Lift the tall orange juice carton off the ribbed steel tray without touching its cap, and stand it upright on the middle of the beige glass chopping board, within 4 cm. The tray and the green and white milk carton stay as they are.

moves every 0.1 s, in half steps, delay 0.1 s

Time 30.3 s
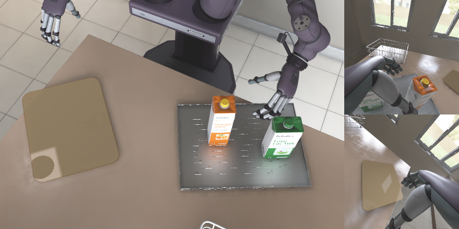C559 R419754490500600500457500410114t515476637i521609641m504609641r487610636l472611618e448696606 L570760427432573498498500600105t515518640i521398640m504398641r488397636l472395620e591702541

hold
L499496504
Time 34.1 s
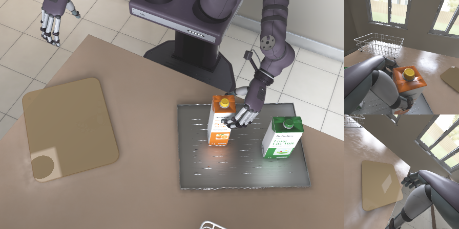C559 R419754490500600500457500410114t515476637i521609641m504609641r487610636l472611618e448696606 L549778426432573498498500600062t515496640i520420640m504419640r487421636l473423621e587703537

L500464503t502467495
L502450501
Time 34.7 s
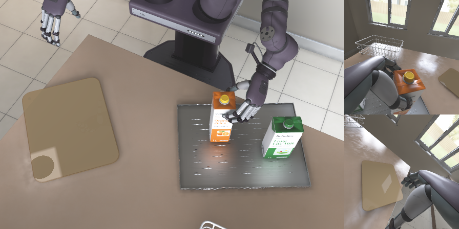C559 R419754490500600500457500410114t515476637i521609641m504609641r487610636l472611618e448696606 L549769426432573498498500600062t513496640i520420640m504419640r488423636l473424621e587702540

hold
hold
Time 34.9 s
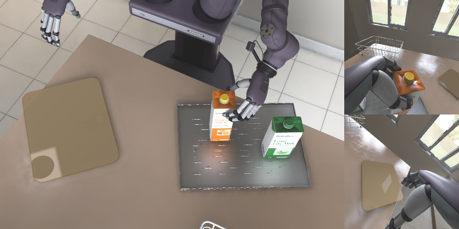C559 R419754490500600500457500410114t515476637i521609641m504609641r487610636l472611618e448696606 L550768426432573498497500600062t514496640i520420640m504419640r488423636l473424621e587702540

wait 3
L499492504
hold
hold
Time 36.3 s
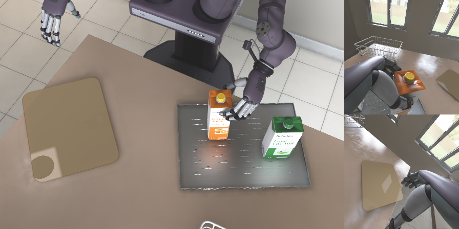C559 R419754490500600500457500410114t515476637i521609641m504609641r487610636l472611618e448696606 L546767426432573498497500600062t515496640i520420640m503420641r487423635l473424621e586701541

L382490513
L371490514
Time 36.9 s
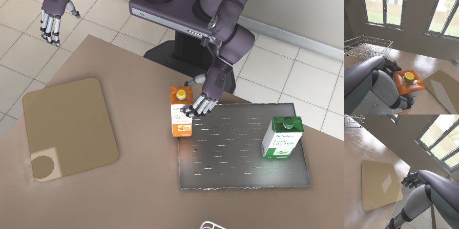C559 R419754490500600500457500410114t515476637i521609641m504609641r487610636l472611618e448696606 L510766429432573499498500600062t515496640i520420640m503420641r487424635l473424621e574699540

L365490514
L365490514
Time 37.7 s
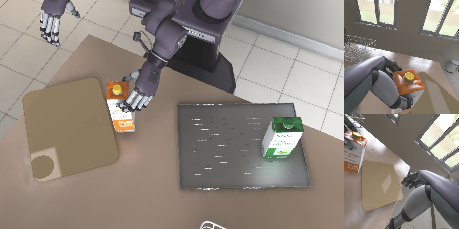C559 R418754491500600500457500410114t515476637i521609641m504609641r487610636l472611618e448696606 L460766433432573499498500600062t515496640i521420640m504420641r486424636l473424621e539704539

L368490514
L372490512
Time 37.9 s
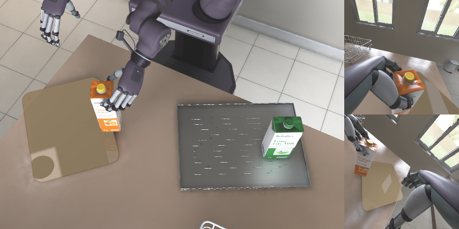C559 R418754491500600500457500410114t515476637i521609641m504609641r487610636l472611618e448696606 L451766434432573499498500600062t515496640i521420640m504420641r486424636l473424621e535705539

L375492512
L386498511
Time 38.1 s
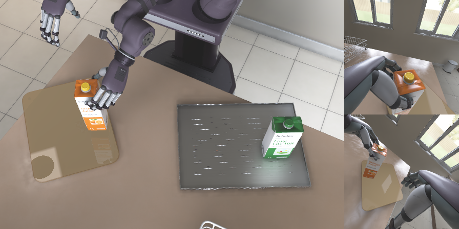C559 R418754491500600500457500410114t515476637i521609641m504609641r487610636l472611618e448696606 L436765435432574499498500600062t515496640i521420640m504420641r486424636l473424621e522712539

L401504509
L424512508
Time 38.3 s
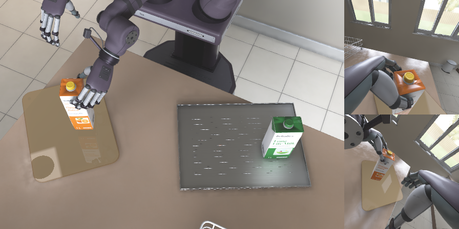C559 R418754491500600500457500410114t515476637i521609641m504609641r487610636l472611618e448696606 L425766436432574499498500600062t515496640i521420640m504420641r486424636l473424621e515718539

L448520505
L473520503
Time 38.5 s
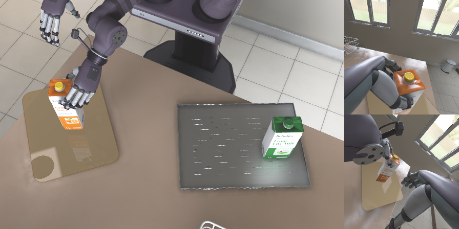C559 R418754491500600500457500410114t515476637i521609641m504609641r487610636l472611618e448696606 L418768436432574498498500600062t515496640i521420640m504420641r486424636l473424621e510722538

L490518502
L500512503
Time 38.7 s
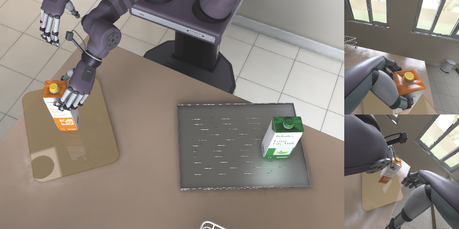C559 R418754491500600500457500410114t515476637i521609641m504609641r487610636l472611618e448696606 L415771436432573498498500600062t515496640i521420640m504420641r486424636l473424621e509723538

L503508503
Lt503466494r501503500
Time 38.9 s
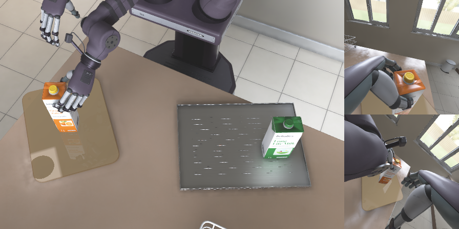C559 R418754491500600500457500410114t515476637i521609641m504609641r487610636l472611618e448696606 L415773436432573498498501600062t515496640i521420640m504420641r486424636l473424621e508724538

L504502501
hold
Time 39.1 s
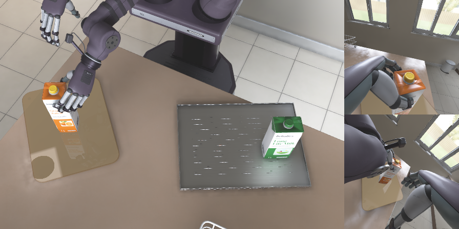C559 R418754491500600500457500410114t515476637i521609641m504609641r487610636l472611618e448696606 L415773436432573498498501600062t515496640i521420640m504420641r486424636l473424621e508724538

hold
hold
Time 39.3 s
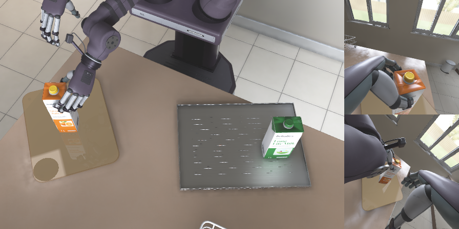C559 R418754491500600500457500410114t515476637i521609641m504609641r487610636l472611618e448696606 L415773436432573498498501600062t516496640i521420640m504419641r486424636l473424621e508724538

L503504503t501483499i499510499m500506499r501502500
L503502503t499500500i500501500m500501500r500501500
L506500502t500502500i500498500m500498500r500498500l500498500
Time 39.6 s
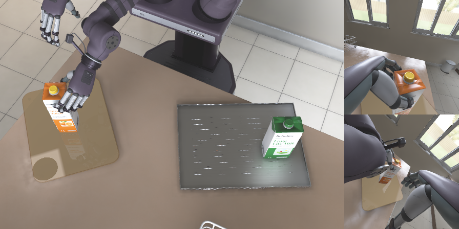C559 R418754491500600500457500410114t515476637i521609641m504609641r487610636l472611618e448696606 L415773436432573498498501600063t516496640i521419641m504419641r487424636l473424621e508724538

L507496501t500503500i500496500m500496500r500495500l500495500
L513488501t500510499i500489500m500489500r500485500l500484500
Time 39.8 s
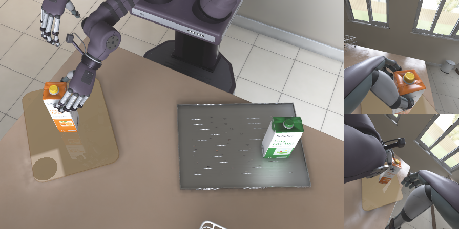C559 R418754491500600500457500410114t515476637i521609641m504609641r487610636l472611618e448696606 L416773436432573498498501600066t516499640i521418641m504418641r487423636l473422621e509723538

L521478500t500522499i500479500m500479500r501481501l500474500
L538460502t500526496i500477500m500477500r501476501l499473497
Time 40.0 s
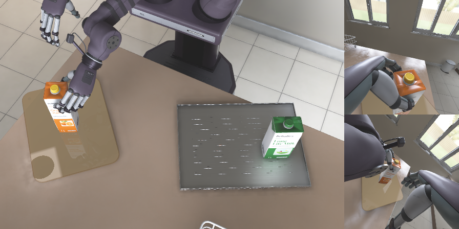C559 R418754491500600500457500410114t515476637i521609641m504609641r487610636l472611618e448696606 L416773436432573498498500600074t516502640i521414641m504414641r487417636l473416621e509723538

L554444505t500514497m500485499r500480499
L573422505r500488499
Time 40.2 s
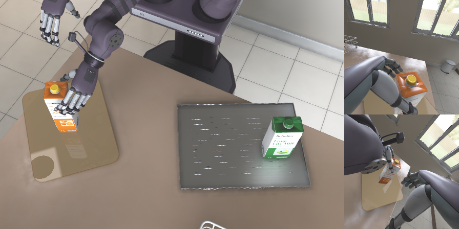C559 R418754491500600500457500410114t515476637i521609641m504609641r487610636l472611618e448696606 L420769436432573498497500600114t516524638i521393641m504394641r487397637l472391619e513718539

L584412505
L585410503
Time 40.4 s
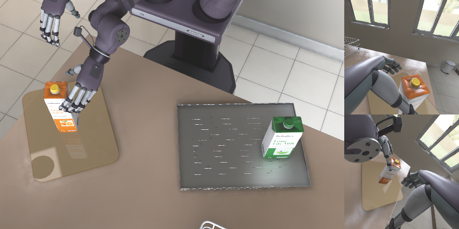C559 R418754491500600500457500410114t515476637i521609641m504609641r487610636l472611618e448696606 L426762437432573498497500600114t516525637i521391641m504391641r487390636l472389618e519713540

L578418502
L561436503
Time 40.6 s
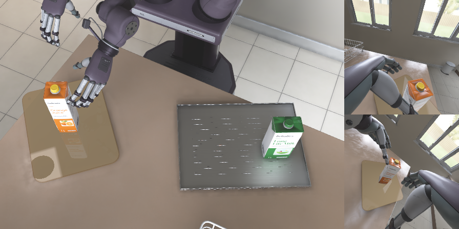C559 R418754491500600500457500410114t515476637i521609641m504609641r487610636l472611618e448696606 L432755437432573498497501600114t516525637i521391641m504391640r487390636l472389618e522711541

L543456503
L521476503
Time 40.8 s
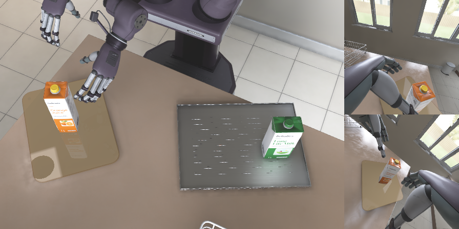C559 R418754491500600500457500410114t515476637i521609641m504609641r487610636l472611618e448696606 L439748437432573498497500600114t516525637i521391641m504391640r487390636l472389618e529706542

hold
hold
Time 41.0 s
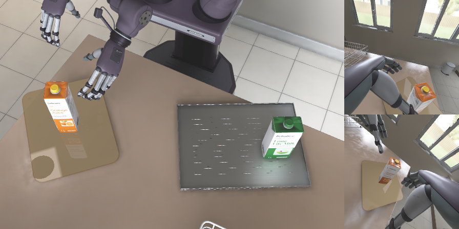C559 R418754491500600500457500410114t515476637i521609641m504609641r487610636l472611618e448696606 L441746437432573498498500600114t516525637i521391641m504391640r487390636l472389618e529706542

hold
hold
hold
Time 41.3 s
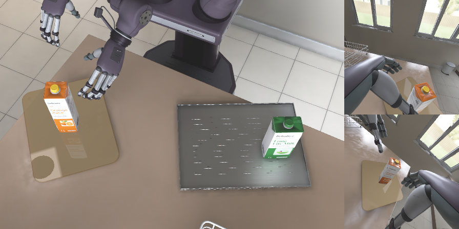C559 R418754491500600500457500410114t515476637i521609641m504609641r487610636l472611618e448696606 L441746437432573498498500600114t516525637i521391641m504391640r487390636l472389618e529706542

L504498501
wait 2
L504498501
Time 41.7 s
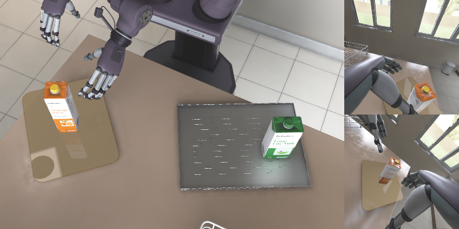C559 R418754491500600500457500410114t515476637i521609641m504609641r487610636l472611618e448696606 L441746437432573498498500600114t516525637i521391641m504391640r487390636l472389618e530706542

hold
hold
hold
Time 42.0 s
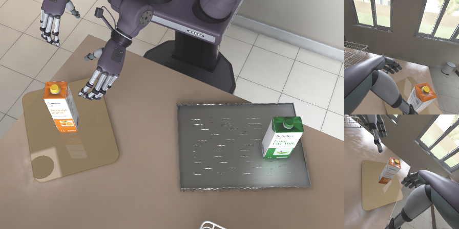C559 R418754491500600500457500410114t515476637i521609641m504609641r487610636l472611618e448696606 L441746437432573498498500600114t516525637i521391641m504391640r487390636l472389618e530706542

hold
hold
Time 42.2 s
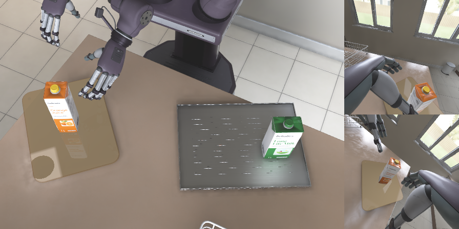C559 R418754491500600500457500410114t515476637i521609641m504609641r487610636l472611618e448696606 L441746437432573498498500600114t516525637i521391641m504391640r487390636l472389618e530706542

hold
hold
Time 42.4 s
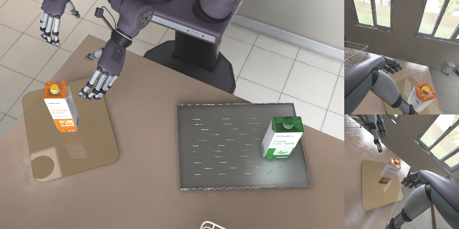C559 R418754491500600500457500410114t515476637i521609641m504609641r487610636l472611618e448696606 L441746437432573498498500600114t516525637i521391641m504391640r487390636l472389618e530706542

hold
hold
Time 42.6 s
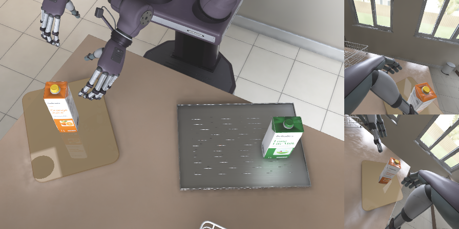C559 R418754491500600500457500410114t515476637i521609641m504609641r487610636l472611618e448696606 L441746437432573498498500600114t516525637i521391641m504391640r487390636l472389618e530706542

done
